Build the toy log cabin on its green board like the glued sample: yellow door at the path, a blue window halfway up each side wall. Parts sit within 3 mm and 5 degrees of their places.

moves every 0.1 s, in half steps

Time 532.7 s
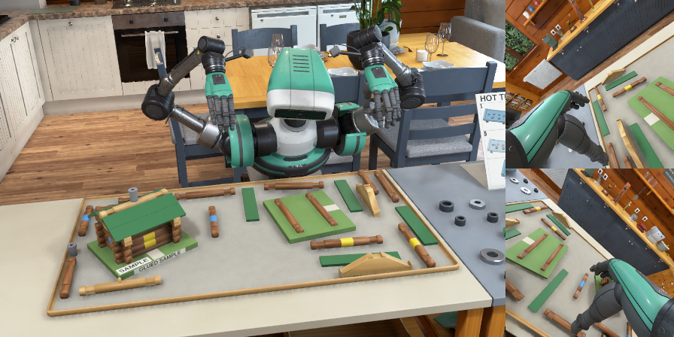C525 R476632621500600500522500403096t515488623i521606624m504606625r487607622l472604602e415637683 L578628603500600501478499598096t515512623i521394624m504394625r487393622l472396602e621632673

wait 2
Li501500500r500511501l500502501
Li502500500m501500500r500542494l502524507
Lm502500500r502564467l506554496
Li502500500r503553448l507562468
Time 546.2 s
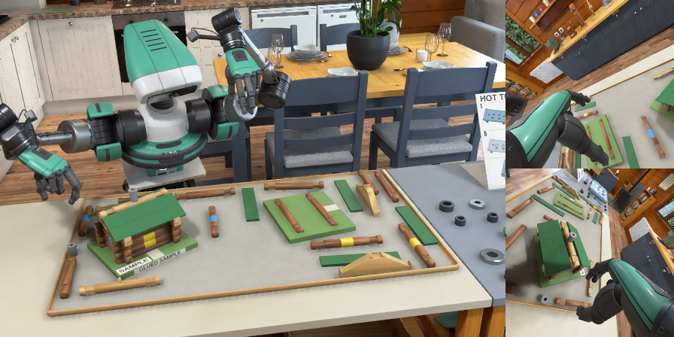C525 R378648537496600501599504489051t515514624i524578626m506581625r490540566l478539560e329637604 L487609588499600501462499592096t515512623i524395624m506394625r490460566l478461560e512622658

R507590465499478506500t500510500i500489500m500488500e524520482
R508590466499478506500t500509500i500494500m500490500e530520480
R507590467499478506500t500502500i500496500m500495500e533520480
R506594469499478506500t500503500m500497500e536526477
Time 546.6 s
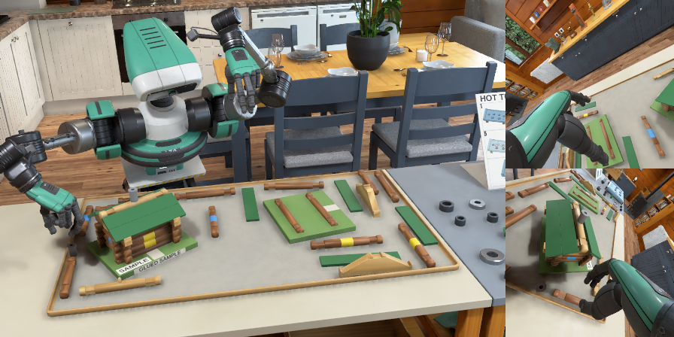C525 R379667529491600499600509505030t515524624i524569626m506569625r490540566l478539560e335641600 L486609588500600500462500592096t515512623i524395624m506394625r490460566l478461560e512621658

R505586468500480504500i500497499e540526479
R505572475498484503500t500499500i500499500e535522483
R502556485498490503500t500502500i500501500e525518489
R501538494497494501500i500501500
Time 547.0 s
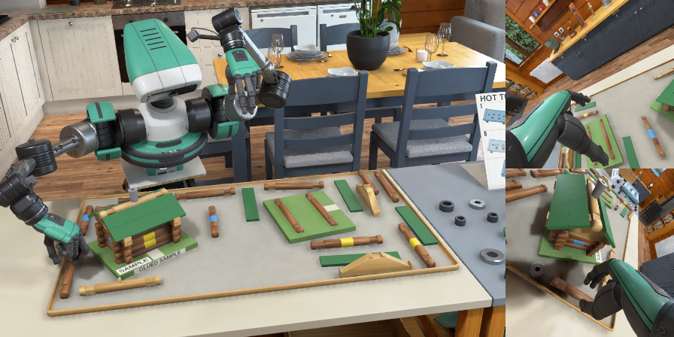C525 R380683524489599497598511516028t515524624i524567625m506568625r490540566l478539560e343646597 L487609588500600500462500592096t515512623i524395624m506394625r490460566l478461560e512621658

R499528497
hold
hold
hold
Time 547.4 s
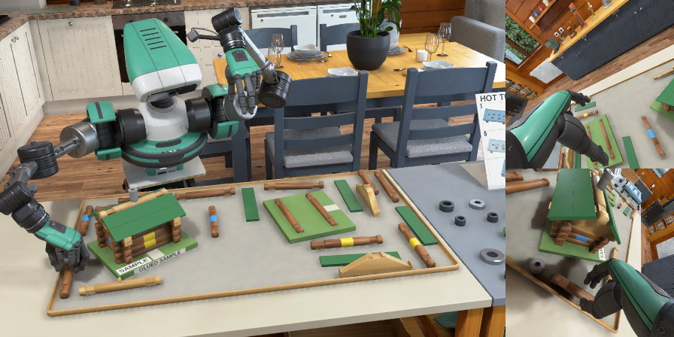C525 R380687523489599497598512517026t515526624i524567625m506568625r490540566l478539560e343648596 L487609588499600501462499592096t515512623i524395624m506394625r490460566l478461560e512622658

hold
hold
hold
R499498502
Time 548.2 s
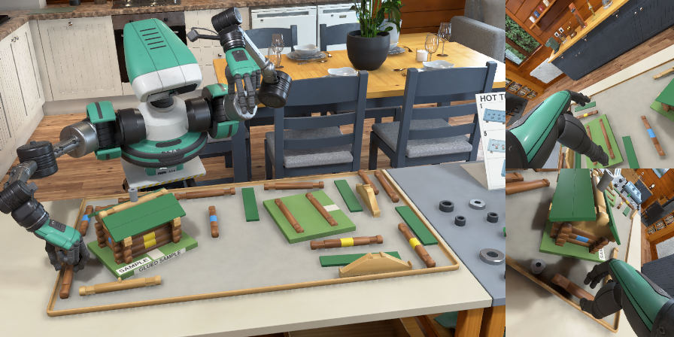C525 R380686523489599497598512517026t515526624i524567625m506568625r490540566l478539560e343647596 L487609588499600500462499592096t515512623i524395624m506394625r490460566l478461560e512622658

R502526497499498509500t500498500i500503500m500502500
R501530498499498509500
R500524500t500504500i500498500m500497500
R499516502t500506500i500496500m500495500
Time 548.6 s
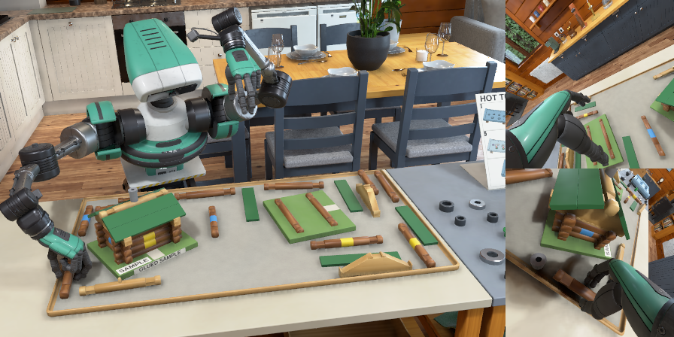C525 R380692523484599496597516518027t515526625i524568625m506568625r490540566l478539560e344649596 L487609588499600501462499592096t515512623i524395624m506394625r490460566l478461560e512622658

R499510502m500495500
R500510500t500506500i500496500m500495500
Rt501507499i500496500m500495500
Rt501508499i500496500m500495500
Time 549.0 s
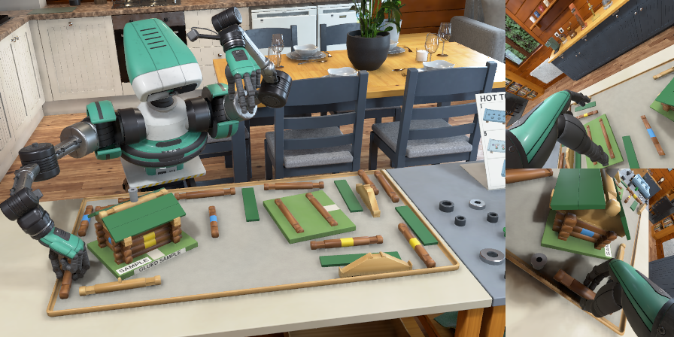C525 R380692523484599496597517518021t514526625i524563625m506561626r490540566l478539560e344649596 L487609588499600500462499592096t515512623i524395624m506394625r490460566l478461560e512622658

Rt501509499i500496500m500494500
Ri500496500m500494500
Rt500504499i500496500m500500499
Ri500503500m500505499
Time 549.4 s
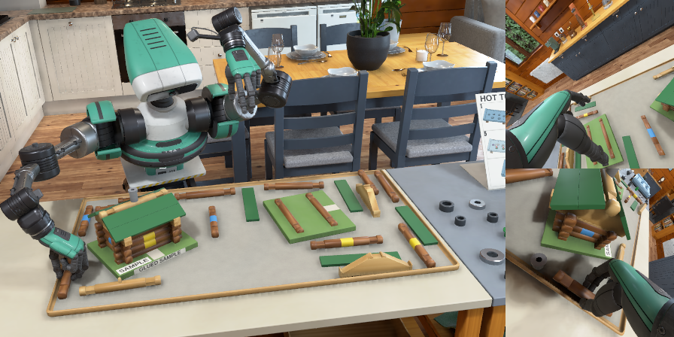C525 R380692523483599496597517518018t515526626i524559625m506559626r490540566l478539560e344649596 L487609588499600500462499592096t515512623i524395624m506394625r490460566l478461560e512622658

R500506500t501499498i500510500m500512498
R499498502500500500500t501498498i500513499
R500490500i500508500m500507500
R500480500500500500500i500502500m500502501
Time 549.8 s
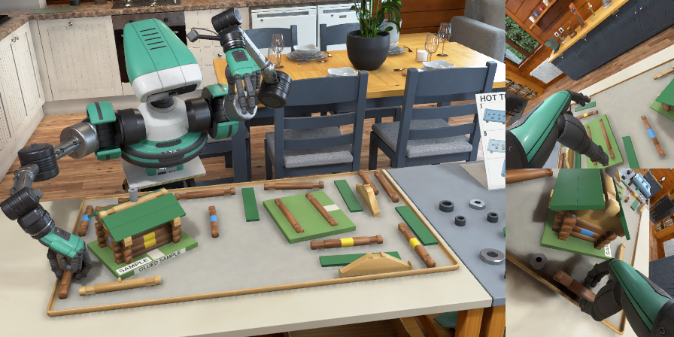C525 R380691523483598496597517518031t515525624i524571625m506570625r490540566l478539560e343649596 L487609588499600501462499592096t515512623i524395624m506394625r490460566l478461560e512622658

R499474502t500499501m500500501
R499470502
R500476500
R502484501
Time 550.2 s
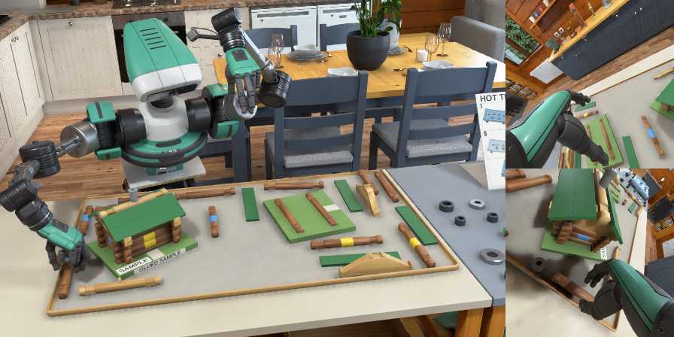C525 R380686523483598496597517518031t515524624i524570625m506570626r490540566l478539560e345647596 L486609588499600500462499592096t515512623i524395624m506394625r490460566l478461560e512622658

R500492500
hold
hold
hold
R498502499499502497500
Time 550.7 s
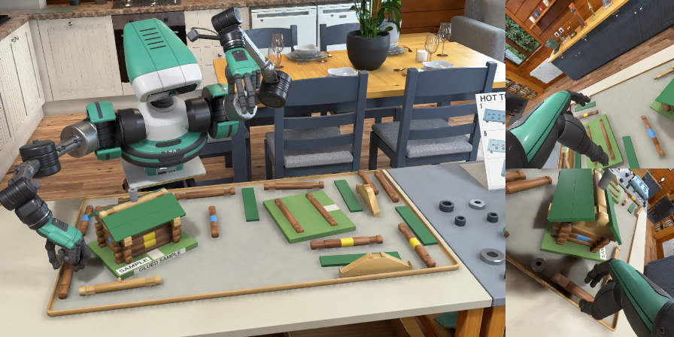C525 R380686523483598496597517518031t515524625i524570625m506570626r490540566l478539560e345647596 L487609588499600500462499592096t515512623i524395624m506394625r490460566l478461560e512622658

R497506498500504496500
hold
hold
hold
R499514502
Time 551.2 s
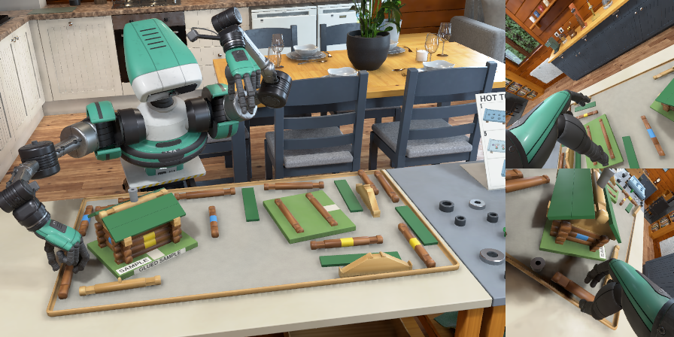C525 R380686523485599496597516517031t515524625i524570625m506570626r490540566l478539560e344647596 L487609588499600500462499592096t515512623i524395624m506394625r490460566l478461560e512622658

R499528502
R499532502
R500524500t500503500i500498500m500497500
R500516500t500506500i500496500m500495500
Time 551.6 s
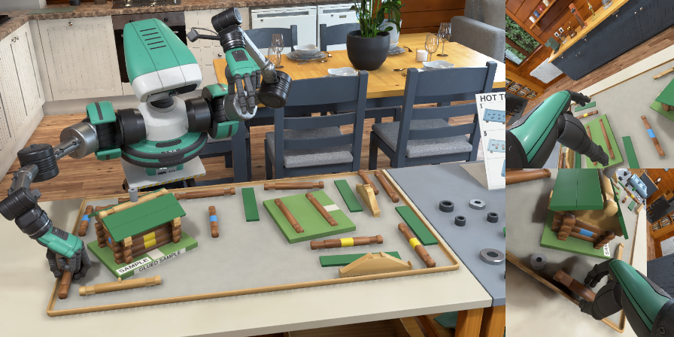C525 R380692523485599497597516517030t515524625i524570625m506570626r490540566l478539560e343650596 L486609588499600501462499592096t515512623i524395624m506394625r490460566l478461560e512622658

R500510500i500496500m500495500
R500510500t500506500i500496500m500494500
R498512499500500500500t500507499i500496500m500494500
Rt500508499i500496500m500494500
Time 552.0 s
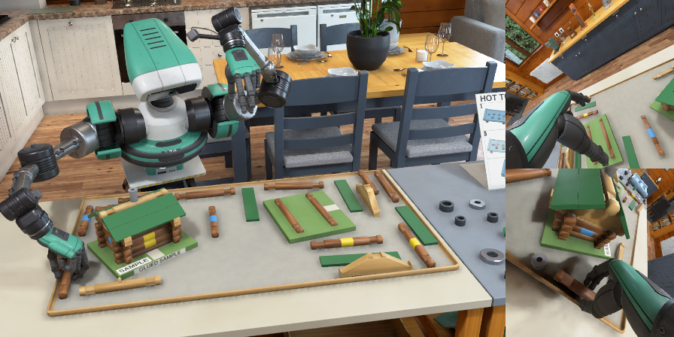C525 R380692523484599496597516516024t515525625i524564625m506563626r490540566l478539560e343650596 L486609588499600500462500592096t515512623i524395624m506394625r490460566l478461560e512622658

Rt500509499i500495500m500494500
Ri500495500m500494499
Rt501509499i500495500m500499499
Rt501504499i500504500m500506499
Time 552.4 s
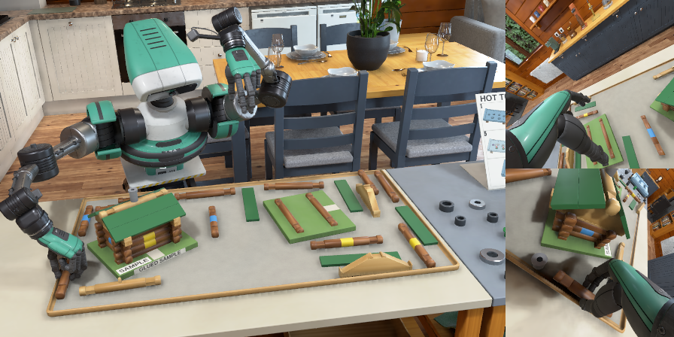C525 R379692523484599496597516516018t514526626i524559625m506558626r490540566l478539560e343650596 L487609588499600500462499592096t515512623i524395624m506394625r490460566l478461560e512622658

R500506500500500500500t501499499i500511500m500514499
R499500502t501499498i500513499
R499492502t501499498i500507500m500507500e494490503
R500482500t501499499m500501500
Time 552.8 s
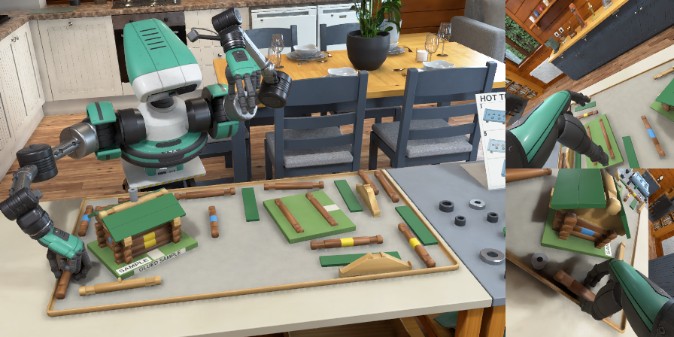C525 R379692523483599496597517516031t515525624i524571625m506571625r490540566l478539560e342649596 L487609588499600501462499592096t515512623i524395624m506394625r490460566l478461560e512622658

R500472500t500499500
R502470501i500499500
R500476500t500500501
R500484500
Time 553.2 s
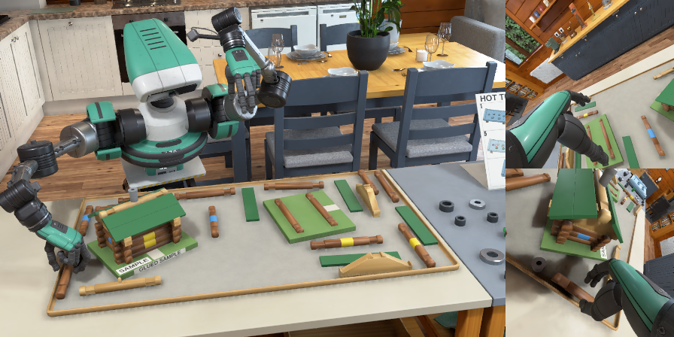C525 R380687523484599496597516516031t515524624i524570625m506570625r490540566l478539560e343647596 L487609588499600500462499592096t515512623i524395624m506394625r490460566l478461560e512622658

hold
hold
R499500502
hold
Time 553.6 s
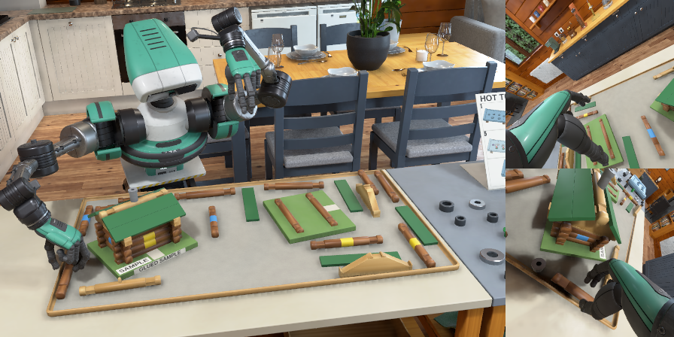C525 R380686523484599496597517516031t515524624i524570625m506570625r490540566l478539560e343647596 L487609588499600500462499592096t515512623i524395624m506394625r490460566l478461560e512622658

hold
R498500499498502503500
R497502498499504506500
R497502498499506506500
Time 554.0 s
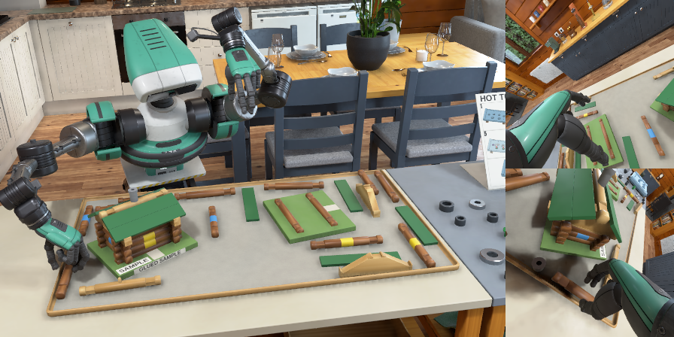C525 R379686523482598495597519515031t515524624i524570625m506570625r490540566l478539560e343646596 L487609588499600500462499592096t515512623i524395624m506394625r490460566l478461560e512622658

R498502499500506504500
hold
R500500500501500503500
hold
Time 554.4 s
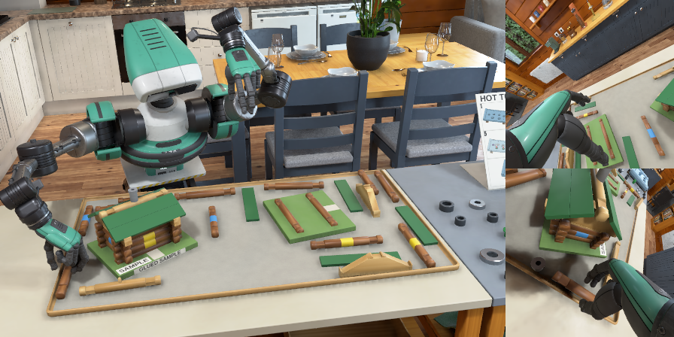C525 R379686523480598496597521512031t515524624i524570625m506570625r490540566l478539560e343646596 L487609588499600500462499592096t515512623i524395624m506394625r490460566l478461560e512622658

hold
R500512500
R500526500501500498500
R500530500
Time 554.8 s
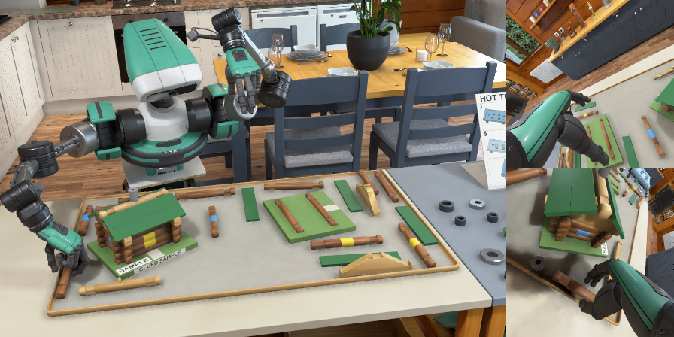C525 R379689523479598496597521513031t515524624i524570625m506570625r490540566l478539560e343647596 L487609588499600500462499592096t515512623i524395624m506394625r490460566l478461560e512622658

R500522500t500503500i500498500m500498500
R502516501t500505500i500495500m500496500
R501512503t500505500
Rt500505500i500495500m500496500
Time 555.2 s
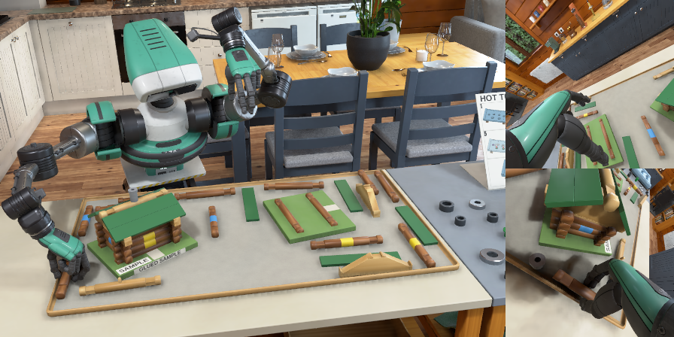C525 R379692523479598496597521513025t515526625i524566625m506567625r490540566l478539560e342649596 L487609588499600500462499592096t515512623i524395624m506394625r490460566l478461560e512622658

R500506500t500506499i500495500m500496500
Rt501506499i500495500m500496500
Rt501507499i500495500m500496500
Ri500495500m500496501
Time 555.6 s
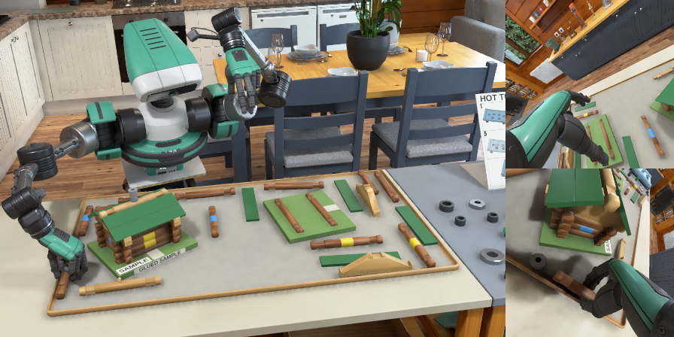C525 R379692523479598496597521513020t515527625i524561626m506563625r490540566l478539560e342649596 L486609588499600500462499592096t515512623i524395624m506394625r490460566l478461560e512622658

Rt500502500i499500500m500496501
Rm500495500
R506502501t501507499i499497499m500498499
R512498503t501515496i499493498m500496497r500500498l501500498
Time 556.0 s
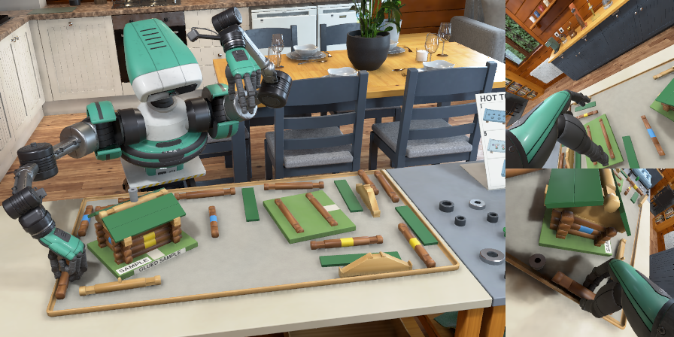C525 R379692523479598496597521513019t514526625i523560626m506559626r490540566l478539560e343649596 L487609588499600500462499592096t515512623i524395624m506394625r490460566l478461560e512622658

R517498503t502523493i499490497m500494496r500500497l501500497
R517498503t502518495i499492498m500494497r500500498l501500498
R512498503t501504499i500498499m500497499r500500501l500500501
R504500500499500497500t500497501i500501500m499500501r500500502
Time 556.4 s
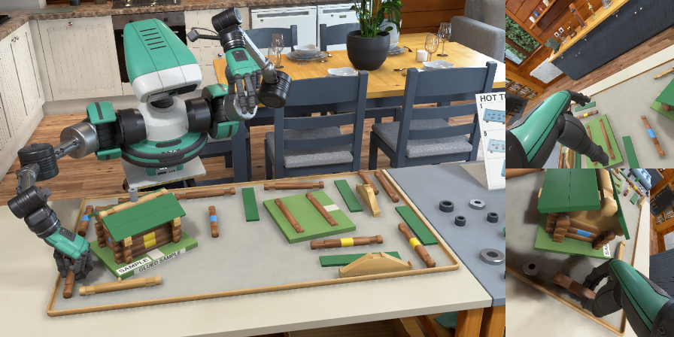C525 R383692523479598497597521513016t514529625i524559626m507560625r490540564l479539558e343649596 L487609588499600500462499592096t515512623i524395624m506394625r490460566l478461560e512622658

R498502499501500487500t500496501i500502500
R492502498502500476500t500496500i499502500m500502500r500500501l500500501
R489504498503500474500t500497500i499503500m500503500
R491504499502500476500t501509499i500496500m500496499
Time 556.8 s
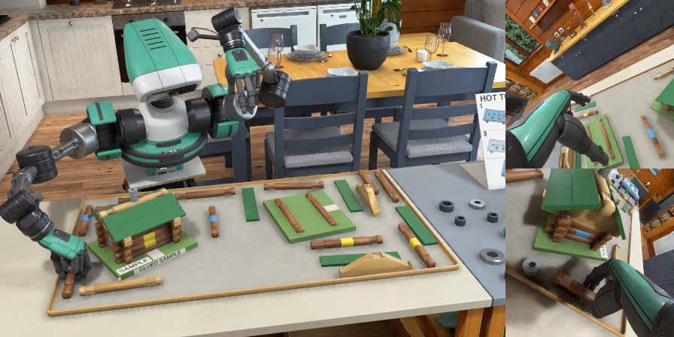C525 R382693523492600498599508513022t514524625i523561626m506562626r490540566l478539560e341651597 L486609588499600500462499592096t515512623i524395624m506394625r490460566l478461560e512622658

R496502500501500482500i501495500m500494500
R497500501502500489500t501510499
Ri500497499m500498499
Rt501514496i499494497m500495496r500501498l501500498
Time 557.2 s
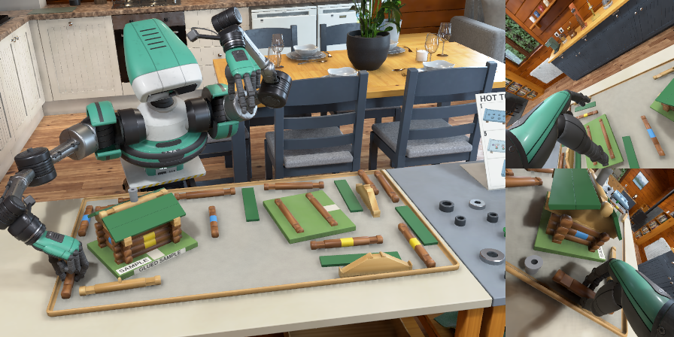C525 R382693523501600499599499513016t515528625i524559626m506560627r490540566l478539560e340653597 L487609588499600500462499592096t515512623i524395624m506394625r490460566l478461560e512622658

Rt502521493i498491496m499492495r500500497l501500497
Rt502522492i498490496m499490495
Rt502521493r500500497l501500497
Rr500500497
